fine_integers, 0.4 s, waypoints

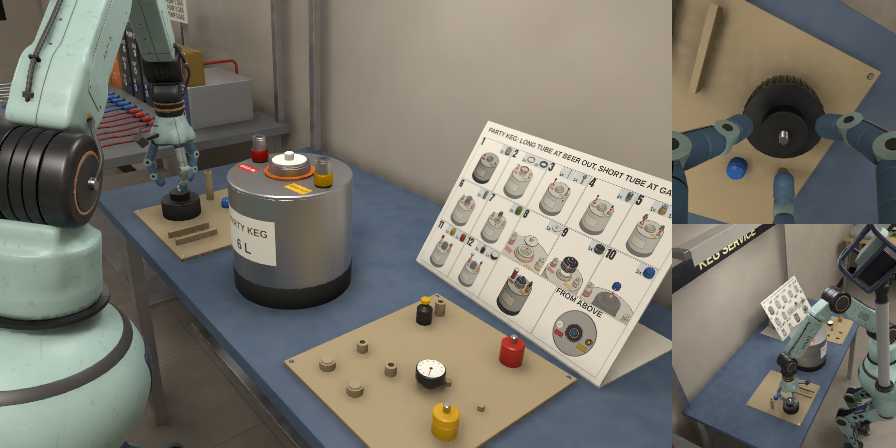R 292 426 83, 0 0 -100, 8 100 0, 55, tips 0 -36 147, 31 18 147, -31 18 147. Base. Camera -136 -755 556, 53 73 -43, 81 -59 1
29156,42609,8270,-1334,-31370,25,5542,0,-3576,14684,3121,1799,14672,-3069,1755,14681,0,0,0

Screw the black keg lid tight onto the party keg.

29101,42565,5913,-1336,-31374,23,5611,0,-3590,14594,3162,1800,14598,-3093,1777,14688,1,1,0
